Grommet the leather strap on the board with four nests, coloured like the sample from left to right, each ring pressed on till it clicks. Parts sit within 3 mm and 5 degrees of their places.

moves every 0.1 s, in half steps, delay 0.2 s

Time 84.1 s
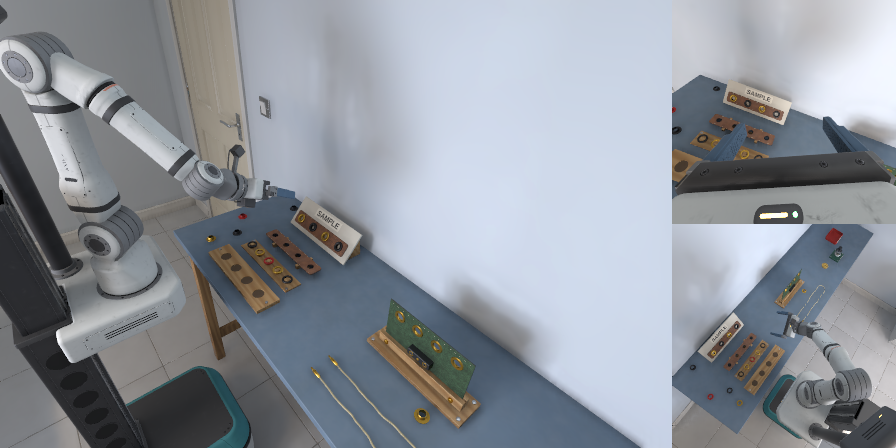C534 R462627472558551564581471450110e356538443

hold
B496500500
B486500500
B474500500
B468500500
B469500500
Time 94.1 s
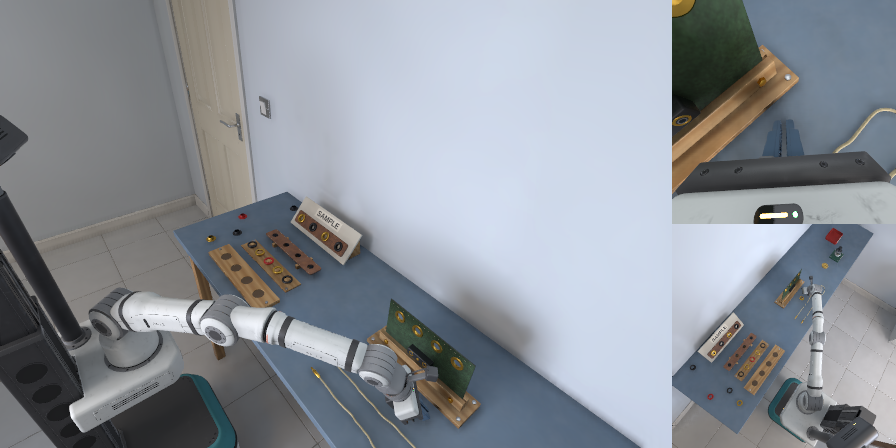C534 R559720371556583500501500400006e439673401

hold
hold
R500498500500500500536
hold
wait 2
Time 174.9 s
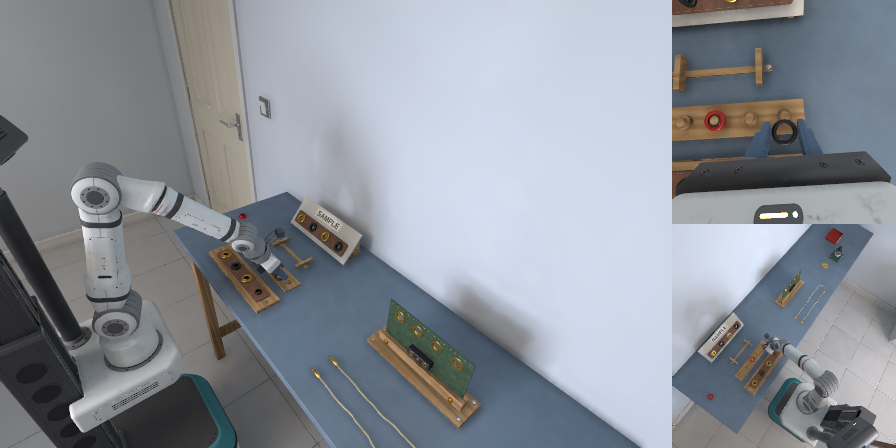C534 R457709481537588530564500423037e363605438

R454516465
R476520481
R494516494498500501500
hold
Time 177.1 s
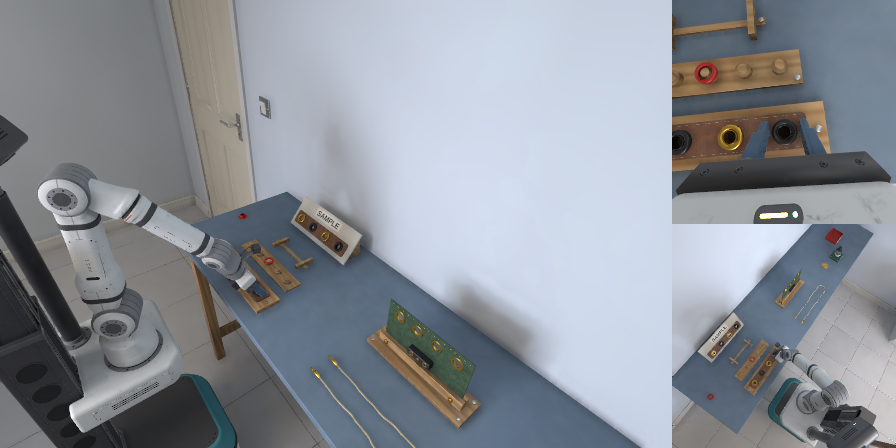C534 R443715469538588529561500421043e352604434

R502488499
R500494500
hold
hold
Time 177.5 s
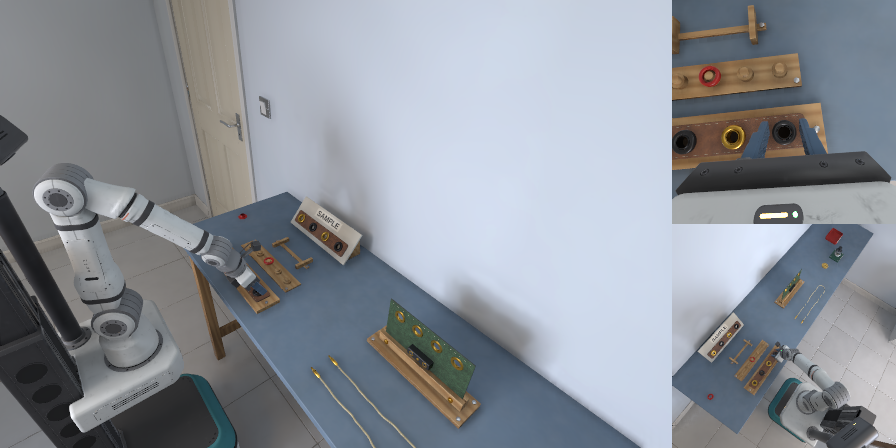C534 R443713469538588529561500421043e350604434

R500500500500500500483
hold
hold
hold
hold
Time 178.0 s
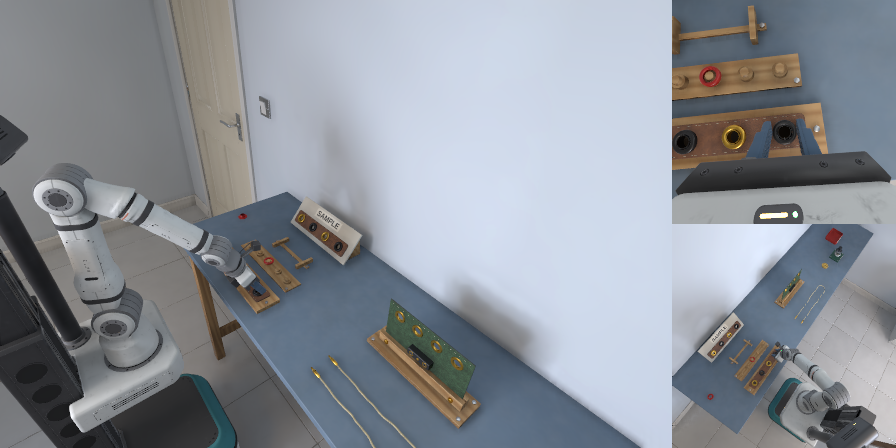C534 R443713469538588529561500421030e350604434

hold
R500504500
R500510500
R500516500
R500518500
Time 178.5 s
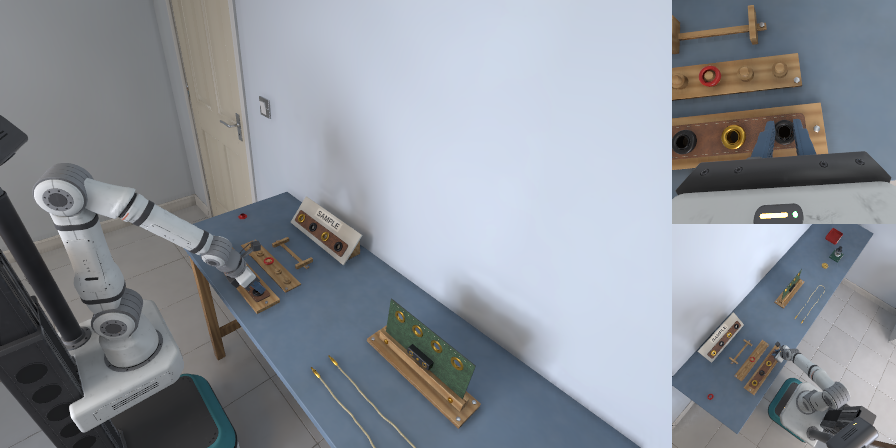C534 R443713469538588529561500421026e350604434

R500524500
R500530500
R500532500
hold
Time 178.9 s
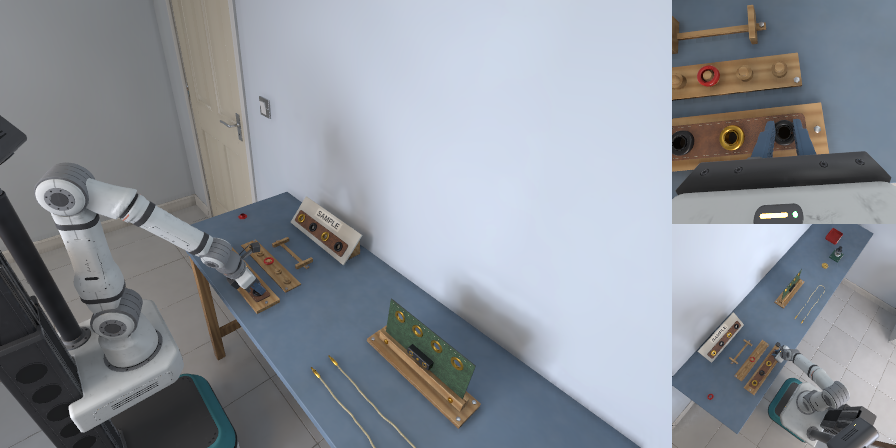C534 R443714469539587530561500421025e351603434

hold
R500520500
R498504501498500505540
R495472498497500503540
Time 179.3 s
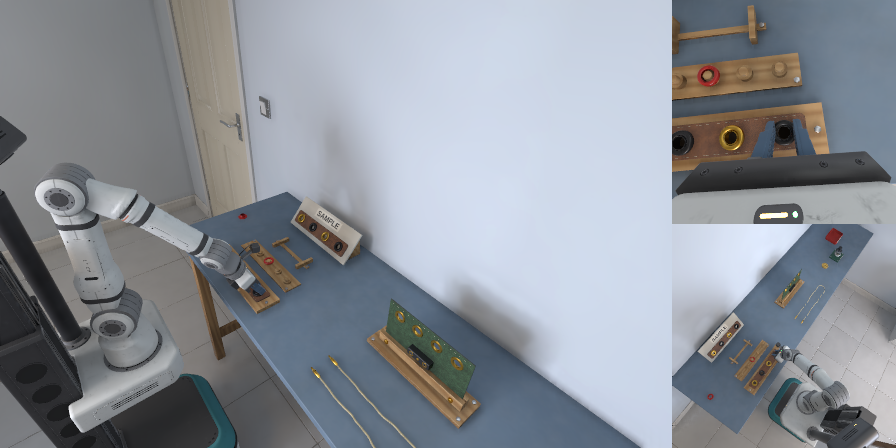C534 R443714469539587530561500421025e351603434

R488438496498500501540
R473418490498500501540
R466424488500500500540
R471444489
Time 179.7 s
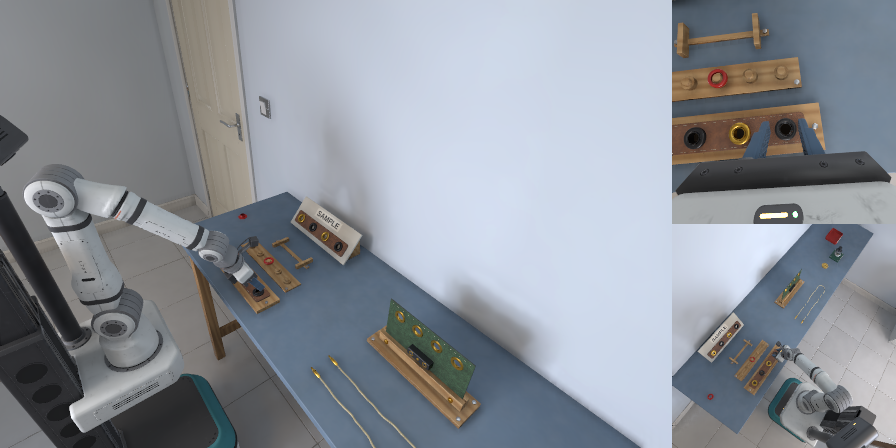C534 R441706469538588530561500421044e346604433

R480466492
R492486496
hold
hold
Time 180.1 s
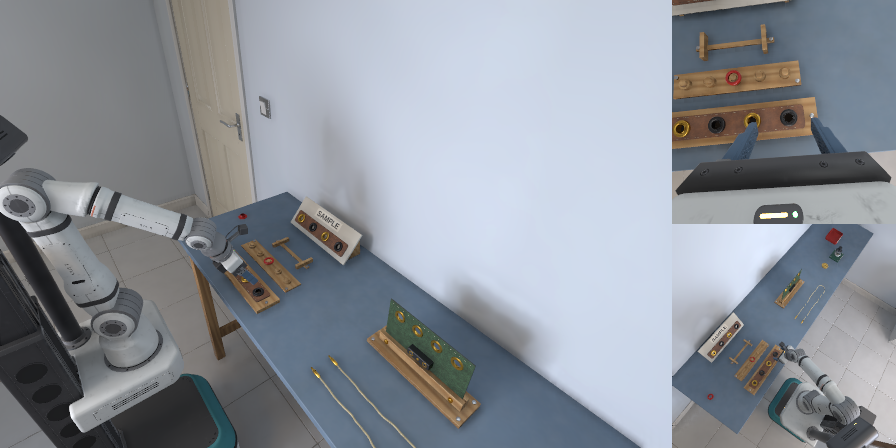C534 R436696467538588530561500421080e332605429

R500500500
hold
hold
hold
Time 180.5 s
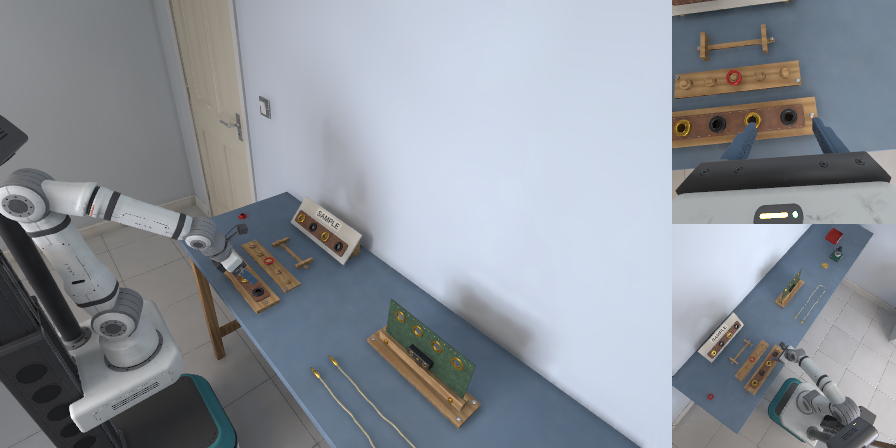C534 R436696467538588530561500421080e332605429

hold
hold
hold
hold
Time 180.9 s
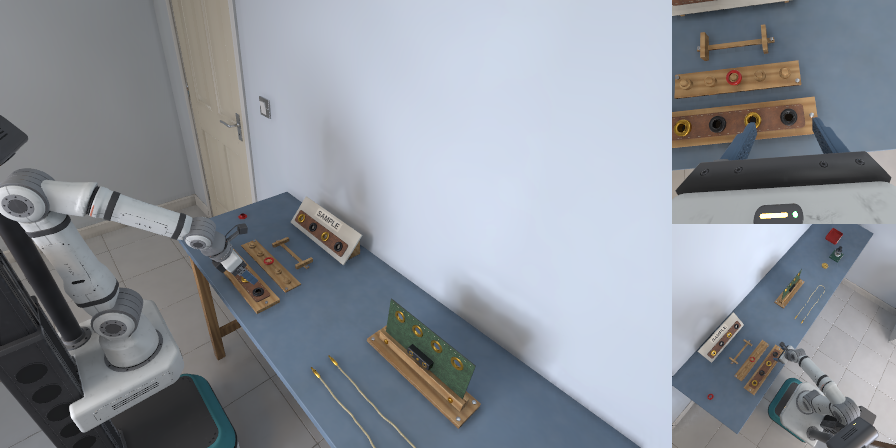C534 R436696467538588530561500421080e332605429

done
